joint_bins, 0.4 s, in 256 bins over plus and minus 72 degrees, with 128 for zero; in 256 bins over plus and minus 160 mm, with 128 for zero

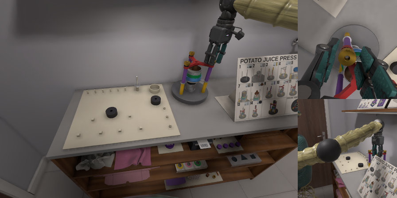R joints 126 53 68 95 -68 -96 12, 744 -348 235, -1 0 -100, -45 89 0, 39. Torso joints 509. Base. Head -3 41. Camera 134 -5 526, 75 -4 -66, -5 -100 0

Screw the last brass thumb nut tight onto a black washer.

124 129 135 128 126 125 50 89 127 128 128 128 128 128
